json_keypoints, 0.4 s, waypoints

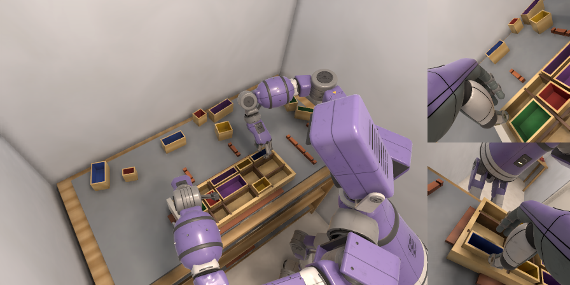R 422 -218 114, -4 2 -100, -84 54 4, 46, tips 14 29 125, 21 89 126, 4 91 126, -10 40 66. L 569 140 185, 0 0 -100, -71 71 0, 20, tips 14 -29 124, 21 -66 126, 4 -62 126, -10 -40 66. Base. Camera 299 485 1104, 26 -52 -81, -90 -44 0
{"right": {"points": [426.6, -221.0, 233.4, 449.9, -236.3, 112.1, 394.4, -200.3, 115.0], "thumb": [14.2, 28.6, 124.7], "index": [21.0, 89.0, 125.9], "middle": [4.0, 90.5, 125.6], "ring": [-9.8, 40.3, 66.1]}, "left": {"points": [569.7, 139.4, 304.8, 555.2, 153.7, 184.9, 583.4, 125.7, 184.7], "thumb": [14.2, -29.5, 124.2], "index": [21.2, -66.0, 125.5], "middle": [4.1, -62.4, 125.6], "ring": [-10.0, -40.2, 65.7]}, "base": [0.0, 0.0, 0.000]}

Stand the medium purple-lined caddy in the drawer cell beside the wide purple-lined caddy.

{"right": {"points": [427.6, -221.3, 236.1, 450.5, -236.6, 114.8, 395.7, -200.6, 117.6], "thumb": [14.6, 29.2, 124.7], "index": [22.5, 89.4, 125.9], "middle": [5.0, 89.6, 125.6], "ring": [-9.8, 40.3, 66.7]}, "left": {"points": [569.8, 139.5, 304.7, 555.4, 153.6, 184.8, 583.2, 125.9, 184.6], "thumb": [14.3, -29.2, 124.2]}, "base": [0.0, 0.1, 0.000]}
